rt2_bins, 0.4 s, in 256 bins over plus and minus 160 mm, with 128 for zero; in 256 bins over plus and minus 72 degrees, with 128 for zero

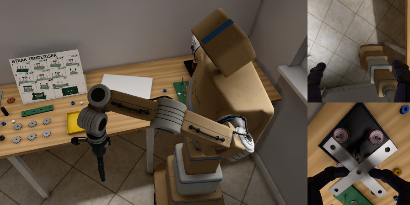R -132 -679 146, 0 1 -100, -82 57 0, 34, tips 0 -25 130, 0 25 130. L 482 256 489, 0 0 -100, 0 -100 0, 126, tips 0 75 146, 0 -74 147. Base. Camera 347 701 1336, -6 -63 -77, -100 8 1

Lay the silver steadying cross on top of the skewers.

0 125 122 124 128 128 128 215 128 128 128 128 128 128 128 128 128 128 128 128 0 128 128 128 128 128 128 128 128 128
